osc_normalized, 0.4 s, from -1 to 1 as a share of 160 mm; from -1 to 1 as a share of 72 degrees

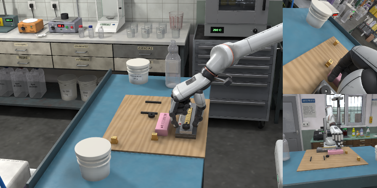R 532 50 65, 3 1 -100, 95 31 3, 30, tips 21 32 176, 21 104 178, 9 62 105, -14 57 93, -31 55 84. Base. Camera 359 1329 795, 23 -87 -43, -97 -24 -4

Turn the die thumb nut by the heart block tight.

[0.005, 0.000, -0.005, 0.000, 0.000, 0.000, 0.67, -0.001, 0.024, 0.000, 0.002, -0.034, 0.001, 0.000, 0.000, 0.000, 0.000, 0.000, 0.000, 0.000, 0.000, 0.000, 0.000, 0.000, 0.000]
